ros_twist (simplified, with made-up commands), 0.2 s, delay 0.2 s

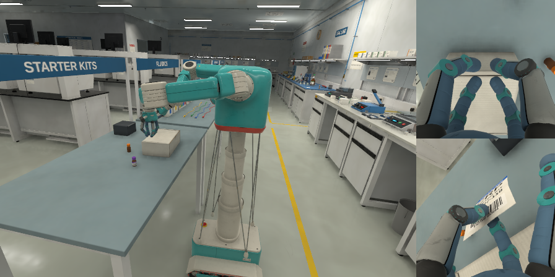R 558 -97 180, 82 -2 -57, -57 2 -82, 0, tips 0 -4 122, 77 0 122, 0 5 123, -76 0 122. L 466 147 151, 0 0 -100, 71 71 1, 19, tips 0 17 123, 17 0 123, 0 -16 123, -17 0 123. Base. Camera 46 1132 538, 10 -93 -36, -99 -13 4

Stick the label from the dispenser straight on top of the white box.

right_twist: {linear: {x: -0.197, y: 0.118, z: 0.000}, angular: {x: -0.01, y: 0.01, z: 0.06}}
right_gripper: {position: 0.000}
right_thumb: {thumb_x: 0.000, thumb_y: 0.000, thumb_z: 0.000}
right_index: {index_x: 0.000, index_y: 0.000, index_z: 0.000}
right_middle: {middle_x: 0.000, middle_y: 0.000, middle_z: 0.000}
right_ring: {ring_x: 0.000, ring_y: 0.000, ring_z: 0.000}
left_twist: {linear: {x: 0.000, y: 0.000, z: 0.000}, angular: {x: 0.00, y: 0.00, z: 0.00}}
left_gripper: {position: 0.019}
left_thumb: {thumb_x: 0.000, thumb_y: 0.000, thumb_z: 0.000}
left_index: {index_x: 0.000, index_y: 0.000, index_z: 0.000}
left_middle: {middle_x: 0.000, middle_y: 0.000, middle_z: 0.000}
left_ring: {ring_x: 0.000, ring_y: 0.000, ring_z: 0.000}
cmd_vel: {linear: {x: 0.000, y: 0.000}, angular: {z: 0.00}}
